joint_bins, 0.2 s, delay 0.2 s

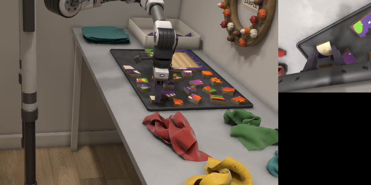R joints -28 95 103 126 94 77 96, 563 -210 27, 1 0 -100, 24 97 0, 39. Torso joints 594. Base. Camera 53 -1532 663, 29 87 -41, 96 -27 11

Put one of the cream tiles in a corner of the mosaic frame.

123 133 119 129 119 132 128 71 128 128 128 128
